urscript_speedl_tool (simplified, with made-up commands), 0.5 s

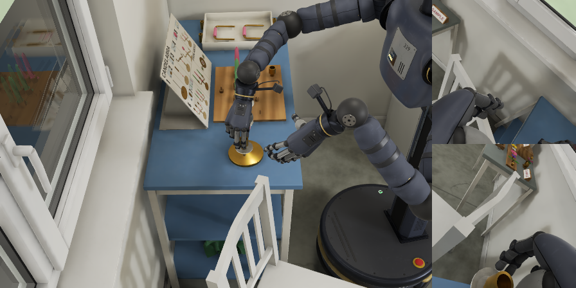R 24 1145 1130, -1 100 1, -33 1 -94, 36, tips 15 21 125, 24 72 125, 7 73 126, -10 40 66, -21 39 60. L 122 938 942, -39 55 74, 64 -42 65, 96, tips 15 12 123, 21 -106 124, 4 -106 125, -13 -107 122, -28 -104 102. Base. Camera 1332, -4 72 70, 100 6 0

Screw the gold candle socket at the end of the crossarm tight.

right: speedl(in_tool([0.000, 0.000, 0.001, -0.01, -0.02, -1.49]), a=5)
right: rq_move(193)
right: set_thumb([0.000, 0.012, 0.000])
right: set_index([-0.002, -0.010, 0.000])
right: set_middle([0.000, -0.012, 0.000])
right: set_ring([0.000, 0.000, 0.000])
right: set_little([0.000, 0.000, 0.000])
left: speedl(in_tool([0.000, 0.000, 0.000, 0.00, 0.00, 0.00]), a=5)
left: rq_move(0)
left: set_thumb([0.000, 0.000, 0.000])
left: set_index([0.000, 0.000, 0.000])
left: set_middle([0.000, 0.000, 0.000])
left: set_ring([0.000, 0.000, 0.000])
left: set_little([0.000, 0.000, 0.000])
set_base([0.000, 0.000, 0.000])
